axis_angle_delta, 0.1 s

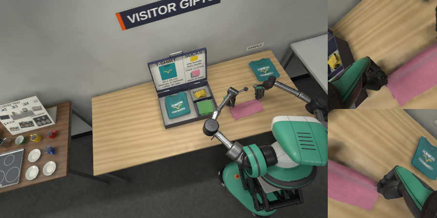R 555 -118 860, -46 10 -88, 88 -2 -47, 0, tips 17 39 125, 22 51 126, 4 48 125, -12 47 122, -28 49 110. L 554 93 860, -46 -9 -88, -89 1 46, 0, tips 16 -36 125, 21 -49 125, 4 -48 124, -13 -46 121, -28 -49 109. Base. Camera -97 583 2270, 48 4 -87, -21 -96 -16

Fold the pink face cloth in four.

right position: 0.4 0.0 -0.2; thumb: 0.2 3.1 -1.5; index: -0.4 -1.9 -0.9; middle: 0.0 -0.7 -0.4; ring: 0.0 0.0 0.0; little: 0.0 0.1 0.0
left position: 0.3 0.0 -0.2; rotation: 0.07 -0.95 0.30 0.2; thumb: 0.3 -3.5 -1.7; index: -0.2 1.7 -0.8; middle: 0.1 0.7 -0.3; ring: 0.0 0.0 0.0; little: 0.0 0.0 0.0
